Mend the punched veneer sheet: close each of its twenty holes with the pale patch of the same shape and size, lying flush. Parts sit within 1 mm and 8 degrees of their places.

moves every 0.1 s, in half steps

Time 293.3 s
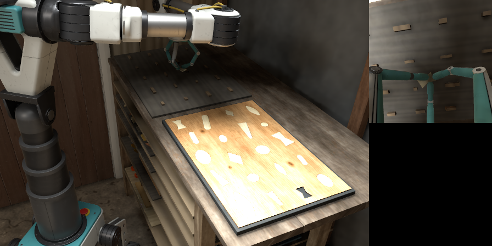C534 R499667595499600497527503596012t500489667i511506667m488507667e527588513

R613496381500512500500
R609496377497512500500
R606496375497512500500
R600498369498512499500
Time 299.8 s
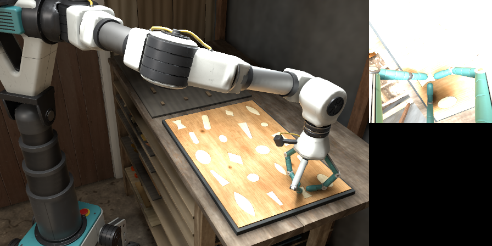C534 R580676434498600497559504581018t500486666i513508667m485507667e493572421

R497494500
hold
Rt500499500
Rt500498501i501501500
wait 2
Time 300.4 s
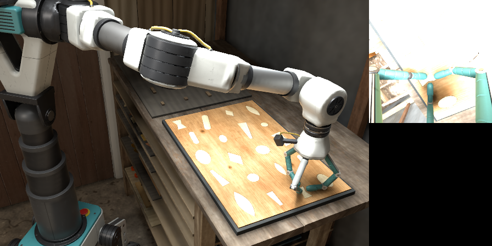C534 R580676434498600497559504581020t500484667i514508667m485508667e493572421

R497488503t500494500i505503500m495503500
R497476503t500488500i510505500m491506500
R497460503t500484508i513508508m487508508
R496444502t500484523i514508523m486509523
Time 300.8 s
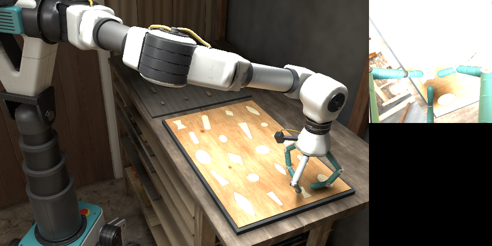C534 R580673434498600497559504581043t500471670i524514670m476513670e493571421

R492416503t500484530i514508530m486508530
R488390505t500490520i510505520m490506520
R477382509t500494508i505503508m495503508
R466390515i501501502
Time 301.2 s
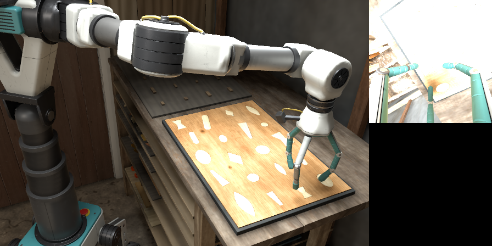C534 R578657435498600497559503581079t500455699i540523699m460523699e489564419

R452410519m500500501
R442426524e462478480
R427448529
R422466533
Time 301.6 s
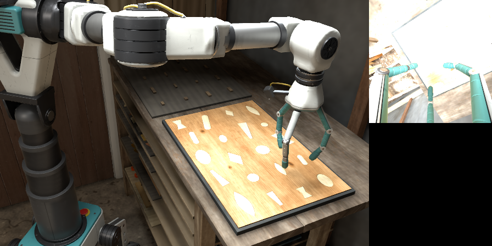C534 R569643438499600497559503581080t500454699i540523700m460523700e480558415

R439482524
hold
R489496506
hold
